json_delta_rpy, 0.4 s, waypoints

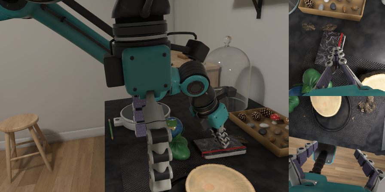R 574 -160 219, 0 0 -100, 0 -100 0, 116. L 834 90 47, 45 21 -87, 42 -91 0, 0. Camera 534 -422 410, 14 93 -34, 98 -17 -7

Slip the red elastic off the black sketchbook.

{"right": {"position": {"x": 0.0, "y": 0.1, "z": 0.0}, "rotation": {"roll": 0.0, "pitch": -0.1, "yaw": 0.0}}, "left": {"position": {"x": -0.2, "y": 0.1, "z": -11.4}}}
